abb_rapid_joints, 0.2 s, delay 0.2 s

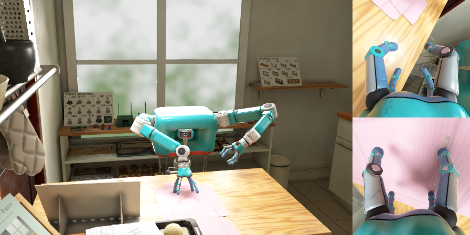R joints 104 38 -102 79 88 -57 -68, 618 -123 33, 38 0 -93, -65 71 -27, 126, tips 0 -73 123, 71 0 124, 0 73 123, -72 0 123. L joints 99 84 -99 119 -31 38 -70, 415 174 119, 1 -77 -64, 0 -64 77, 73, tips 0 43 123, 43 0 123, 0 -43 123, -43 0 123. Torso joints 308. Base. Camera 2194 -519 891, -94 20 -27, 20 98 2
T_ROB_R: MoveAbsJ [104.4,37.8,-102.4,79.5,87.6,-57.3,-68.2], vmax, fine, tool0;
T_ROB_R: g_MoveTo 126.1;
T_ROB_R: Set_thumb [0.0,-72.6,123.2];
T_ROB_R: Set_index [70.6,0.0,124.2];
T_ROB_R: Set_middle [0.0,72.6,123.0];
T_ROB_R: Set_ring [-72.4,0.0,123.3];
T_ROB_L: MoveAbsJ [98.8,83.7,-99.3,118.7,-31.4,38.4,-69.9], vmax, fine, tool0;
T_ROB_L: g_MoveTo 72.6;
T_ROB_L: Set_thumb [0.0,43.1,123.4];
T_ROB_L: Set_index [43.0,0.0,123.0];
T_ROB_L: Set_middle [0.0,-42.9,123.0];
T_ROB_L: Set_ring [-42.9,0.0,123.0];
Set_torso [308.0];
Set_base [0.0,0.0,0.0];

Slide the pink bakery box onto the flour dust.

T_ROB_R: MoveAbsJ [103.8,37.8,-102.6,79.6,87.2,-56.6,-67.6], vmax, fine, tool0;
T_ROB_R: Set_thumb [0.0,-72.5,123.2];
T_ROB_R: Set_index [75.8,0.0,122.0];
T_ROB_R: Set_middle [0.0,73.6,122.6];
T_ROB_R: Set_ring [-72.3,0.0,123.3];
T_ROB_L: MoveAbsJ [98.7,83.5,-99.3,118.4,-31.3,38.5,-70.0], vmax, fine, tool0;
T_ROB_L: g_MoveTo 73.1;
T_ROB_L: Set_thumb [0.0,43.7,122.6];
T_ROB_L: Set_index [43.6,0.0,122.7];
T_ROB_L: Set_middle [0.0,-43.5,122.7];
T_ROB_L: Set_ring [-43.5,0.0,122.7];
Set_base [-91.5,2.3,-1.3];
